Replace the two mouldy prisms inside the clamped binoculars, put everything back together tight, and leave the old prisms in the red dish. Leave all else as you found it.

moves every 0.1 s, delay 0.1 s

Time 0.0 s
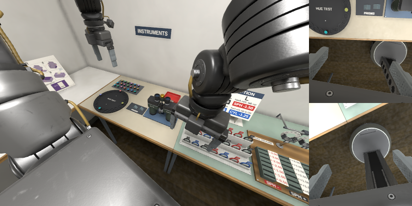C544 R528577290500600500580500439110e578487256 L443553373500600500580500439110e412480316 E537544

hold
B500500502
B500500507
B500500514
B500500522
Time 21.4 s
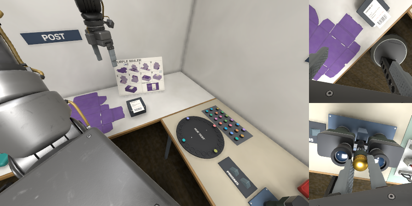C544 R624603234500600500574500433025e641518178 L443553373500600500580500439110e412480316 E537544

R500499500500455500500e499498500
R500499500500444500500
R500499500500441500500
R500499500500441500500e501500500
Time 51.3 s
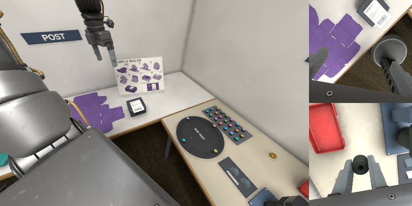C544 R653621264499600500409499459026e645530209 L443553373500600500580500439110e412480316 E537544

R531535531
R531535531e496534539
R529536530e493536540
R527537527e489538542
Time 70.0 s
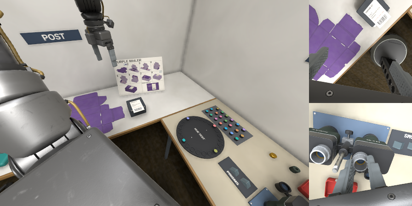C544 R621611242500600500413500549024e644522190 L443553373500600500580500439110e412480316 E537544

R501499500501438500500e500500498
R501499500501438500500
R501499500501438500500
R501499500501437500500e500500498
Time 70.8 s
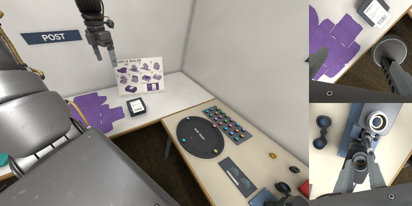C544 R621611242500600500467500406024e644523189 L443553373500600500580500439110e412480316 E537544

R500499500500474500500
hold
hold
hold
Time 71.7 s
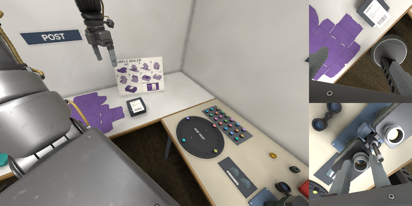C544 R621611242500600500489500401033e644523189 L443553373500600500580500439110e412480316 E537544

R499496499500537500500e499496498
R500496500500556500500e498495499
R500499500500562500500e499498500
R500501500500563500500
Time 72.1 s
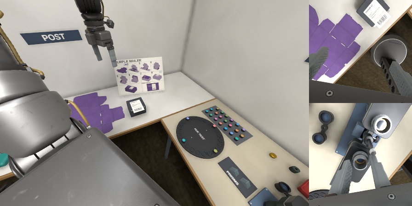C544 R621610242500600500439500421033e644522189 L443553373500600500580500439110e412481317 E537544

R500500500500564500500
R500497500500564500500e498496500
R500493500500564500500
R500493500499563500500
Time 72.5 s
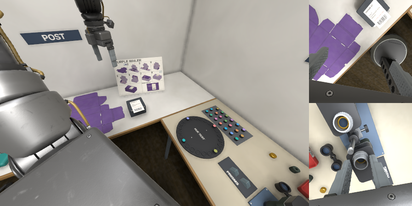C544 R620609242500600501400500498033e643521189 L443553373500600500580500439110e412480316 E537544

R500496500499564500500e500497499
R500499500500565500500e499497500
R500500500500564500500
R500500499500564500500
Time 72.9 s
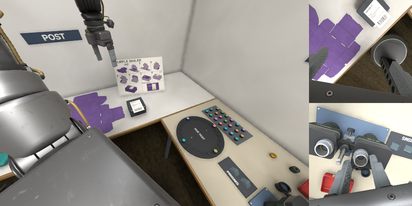C544 R621608242500600500435500576033e643520188 L443553373500600500580500439110e412480316 E537544

R500500499500565500500e499499500
R500500500500565500500
R500500501500563501500
R500503500500564501500e500500501
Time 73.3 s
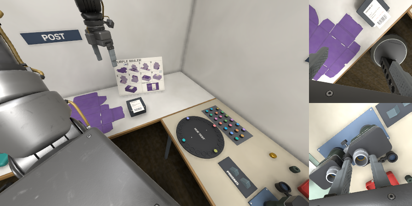C544 R621608242500600501520499598033e643520188 L443553373500600500580500439110e412480317 E537544

R500508500499563500500
R500508500499564500500
R500504500500564500500e500502501
R500499500500564500500e499498498
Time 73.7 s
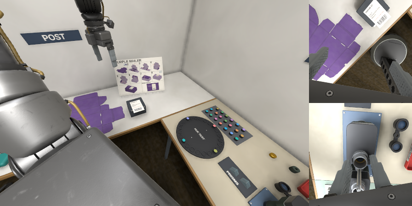C544 R621611242500600500589500546033e643521189 L443553373500600500580500439110e412481317 E537544

R499498499500564500500
R499500500500561500500
R500503500500554500500e501500501
R501504500500538501467
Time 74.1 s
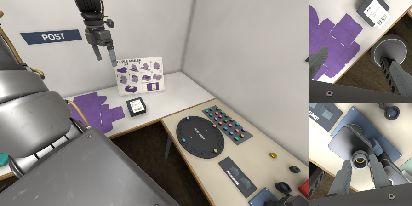C544 R621610242500600500593500463033e643521190 L443553373500600500580500439110e412480317 E537544

R500503500500519501500
hold
hold
R500501499500487500500
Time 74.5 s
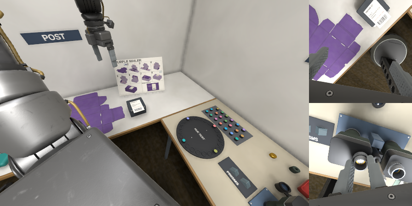C544 R621611242500600501581501441024e644521189 L443553373500600500580500439110e412481317 E537544

R500500499500464500500
R500500499500445500500e499499500
R500500499500438499500
R500500499500438499500
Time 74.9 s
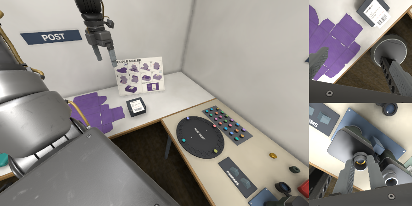C544 R621611242499600500599501490024e643521189 L443553373500600500580500439110e412480316 E537544

R501500499500438500500e500500501
R501500499500437500500
R501500499501437500500
R501500499501438500500e500500498
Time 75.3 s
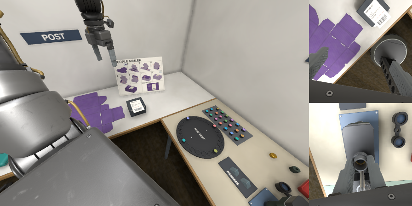C544 R621611242500600500572500570024e644522189 L443553373500600500580500439110e412480316 E537544

R501500499501437499500
R501500499501437499500
R501500499501437499500e500501499
R501500500501438500500
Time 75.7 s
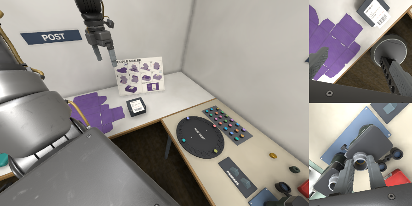C544 R620611242499600500492500600024e644522189 L443553373500600500580500439110e412480316 E537544

R501500500501438500500
R501500500501437500500e500500499
R501500500501438500500
R501500500501438500500
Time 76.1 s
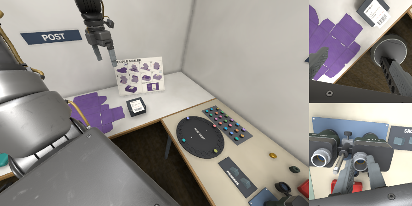C544 R620611242500600500419500558024e644522190 L443553373500600500580500439110e412480317 E537544

R501500500501438500500e500501498
R501500500501437500500
R501500500501437500500
R501500500501437500500e499500499
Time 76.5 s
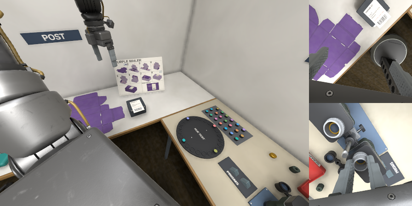C544 R621611242500600500403500476024e644523189 L443553373500600500580500439110e412480317 E537544

R500500500500437500500
R500500500500438500500
R500500500500438500500
R500500500500450500500e500499500
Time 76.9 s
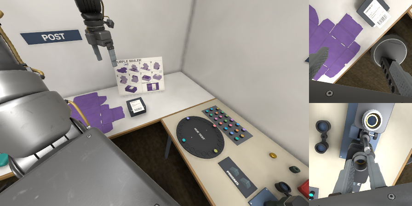C544 R621611242500600500456500410024e644523189 L443553373500600500580500439110e412480316 E537544

R500500500500474500500
R500500500500492500500
hold
hold
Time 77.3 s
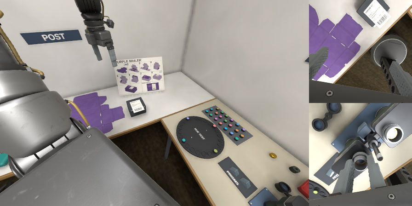C544 R621611242500600500489500401024e644522190 L443553373500600500580500439110e412480316 E537544

R500500500500500500510
R500500500500500500509
hold
hold
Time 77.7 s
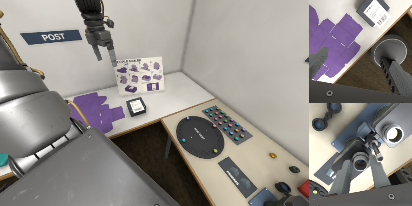C544 R621611242500600500489500401033e644522190 L443553373500600500580500439110e412480316 E537544

R500500499500504500500
R500497499500525500500
R500495500500548500500
R500497500500561500500e499497499
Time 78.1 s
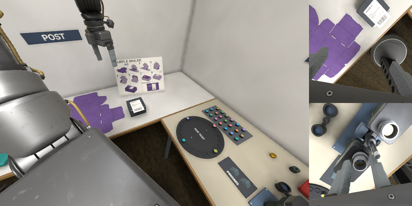C544 R621610242500600500458500409033e644522189 L443553373500600500580500439110e412480317 E537544

R500501500500564500500
R500501500500564500500
R500499500500563500500e499498499
R500495500500563500500
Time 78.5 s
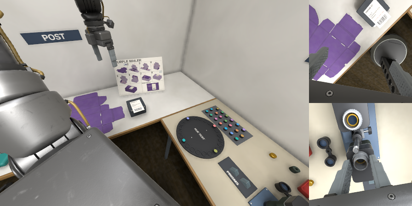C544 R621610242500600500403500476033e644522189 L443553373500600500580500439110e412480316 E537544

R500493500500563500500
R500495500500565500500e499496498
R500498500500564500500e499496500
R500500500499564500500
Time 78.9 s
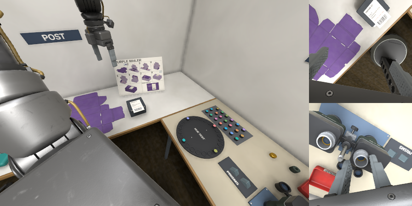C544 R621608242500600501420500560033e643520188 L443553373500600500580500439110e412480317 E537544

R500500500499564501500
R500500500500565500500e499499500
R500500500500564500500
R499500500500563500500e499497501
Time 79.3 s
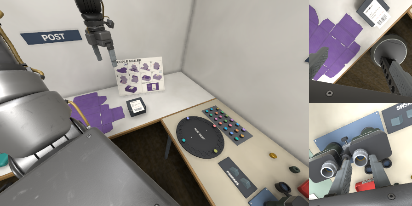C544 R621608242500600500497500600033e643520188 L443553373500600500580500439110e412480316 E537544

R500501500500564500500
R500505500499564500500
R500508500499563501500e501503502
R500505500500564500500e500500501
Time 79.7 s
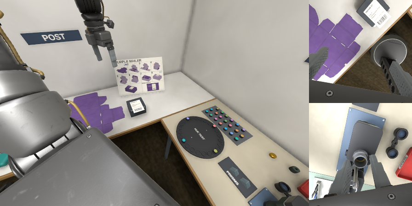C544 R621610242500600500576500565033e643521189 L443553373500600500580500439110e412481317 E537544

R500501499500565500500e499498499
R500499500500564500500
R500499500500562500500
R500501500500557500500
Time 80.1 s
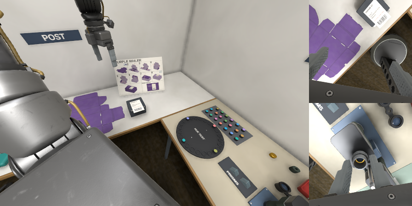C544 R621610242500600500598500482033e643521189 L443553373500600500580500439110e412480317 E537544

R500504500500548501467e500501500
R500504500500529501500
R500501500500511500500
hold
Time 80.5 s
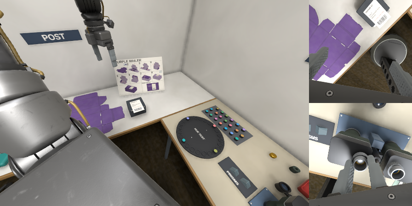C544 R621611242500600501581501441024e643521189 L443553373500600500580500439110e412480316 E537544

R500499499500496500500
R500499499500476500500
R500499499500453499500
R500499499500440499500e500499501
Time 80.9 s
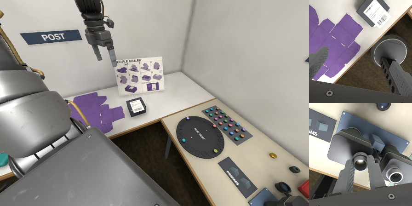C544 R620611242500600501595501469024e644522189 L443553373500600500580500439110e412480316 E537544

R500499499500438500500
R501499499500437499500e499498501
R501499499500437499500
R501499499500438500500
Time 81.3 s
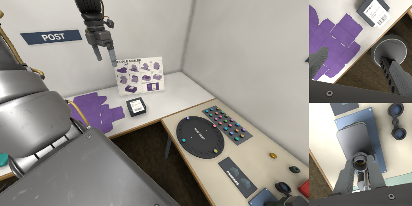C544 R621611242500600500585500553024e644521189 L443553373500600500580500439110e412480316 E537544

R501499499501438500500e499499499
R501499499501438500500
R501499499501438499500
R501499499501437499500e500500499
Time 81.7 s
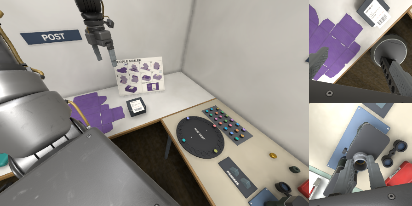C544 R620611242499600500515500599024e644522189 L443553373500600500580500439110e412480316 E537544

R501499500501437499500
R501499500501438500500
R501499500501438500500e500500498
R501499500501438500500
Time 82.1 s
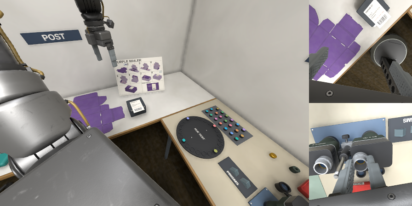C544 R620611242499600500434500575024e644522190 L443553373500600500580500439110e412480317 E537544

R501499500501437500500
R501499500501438500500e500500498
R501499500501437500500
R501499500501438500500
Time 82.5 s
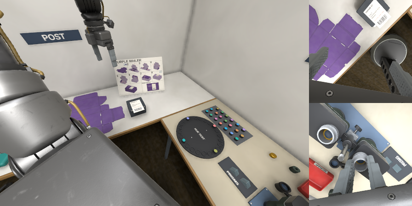C544 R621611242500600500400500497024e644522190 L443553373500600500580500439110e412480317 E537544

R501499500501438500500e500500497
R500499500501437500500
R500499500501437500500
R500499500500438500500e500500500
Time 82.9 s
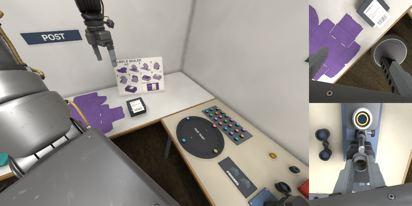C544 R621611242500600500438500422024e644523189 L443553373500600500580500439110e412480316 E537544

R500499500500442500500
R500499500500461500500
R500499500500483500500
hold
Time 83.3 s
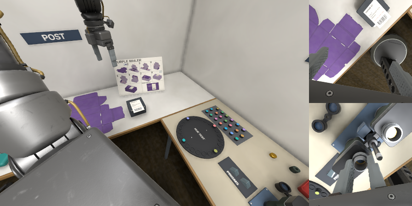C544 R621611242500600500489500401024e644523189 L443553373500600500580500439110e412480316 E537544

hold
R500499500500500500510
R500499500500500500509
hold
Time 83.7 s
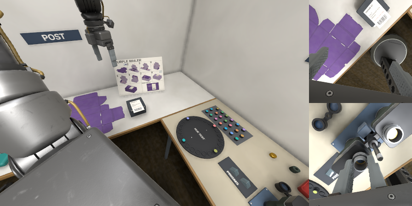C544 R621610242500600500489500401034e644523189 L443553373500600500580500439110e412480316 E537544

hold
R500500499500504500500
R500498499500525500500e499496498
R500496500500548500500
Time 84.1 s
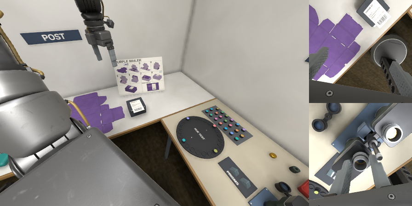C544 R621610242500600500477500403033e644522189 L443553373500600500580500439110e412480316 E537544

R500497500500561500500
R500500500500564500500e500499499
R500501500500564500500
R500499500500564500500
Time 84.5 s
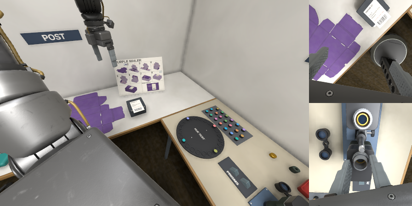C544 R621610242500600500411500454033e644522189 L443553373500600500580500439110e412481317 E537544

R500496500500564500500e498496498
R500494500500564500500e497494498
R500495500500564500500e498495499
R500498500500564500500e499497500
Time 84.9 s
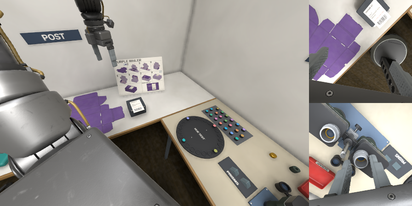C544 R621608242500600501409500541033e643520188 L443553373500600500580500439110e412480316 E537544

R500500500500563500500
R500500500499564500500
R500500500499564501500
R500500500500564501500e499499500
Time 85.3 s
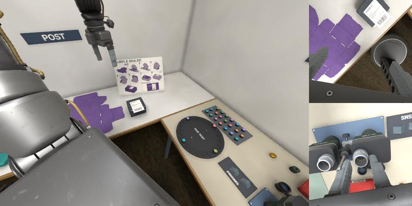C544 R621608242500600500475500597033e643521189 L443553373500600500580500439110e412480316 E537544

R500500500500564500500
R500501499500563500500
R499504499499564500500e500501503
R500507500499564500500e501501503
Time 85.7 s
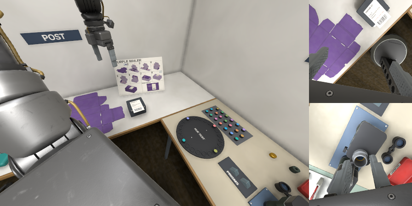C544 R621609242500600500560500580033e643521189 L443553373500600500580500439110e412480317 E537544

R500505501500564500500e500500503
R500502500500564500500
R500500500500563500500
R500501499500560500500e500500500
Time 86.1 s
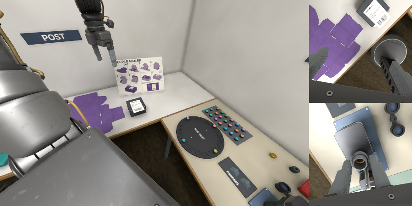C544 R621610242500600500600500504033e643521189 L443553373500600500580500439110e412480317 E537544

R500502500500543500500
R500502500500523500467
hold
hold
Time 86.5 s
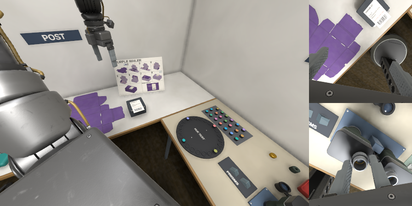C544 R621611242500600500593500464024e643521189 L443553373500600500580500439110e412480316 E537544

R500500499500500500500
R500499499500496500500
R500499499500477500500
R500499499500455500500e499499499
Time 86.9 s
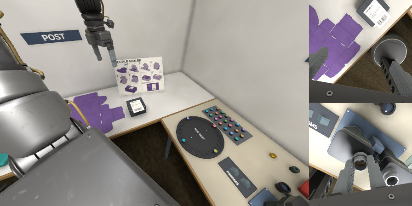C544 R620611242500600501597500475024e643521189 L443553373500600500580500439110e412480316 E537544

R500498499500444500500
R501498499500441500500
R501498499500441500500e500499500
R501498499500441500500
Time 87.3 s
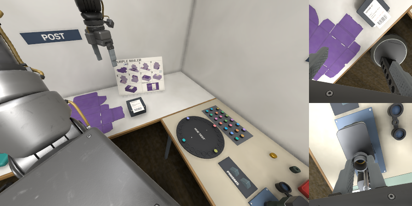C544 R620610242500600500585500552024e643521189 L443553373500600500580500439110e412480316 E537544

R501498499500441500500
R501498499500441500500e500500499
R501498499501441500500
R501497499501440500500e498498499
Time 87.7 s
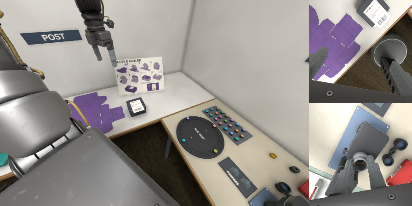C544 R620611242499600500519500598024e644522189 L443553373500600500580500439110e412480316 E537544

R501497500501441499500
R501497500501441499500
R501497500501440499500e500499499
R501497500501441500500
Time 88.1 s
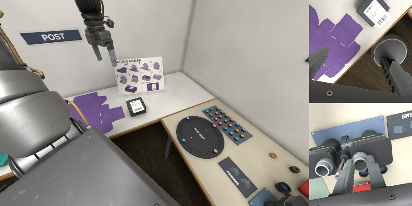C544 R620610242500600500440500580024e644522189 L443553373500600500580500439110e412480316 E537544

R501497500501441500500
R501497500501441500500e499498497
R501497500501441500500
R501496500501441500500
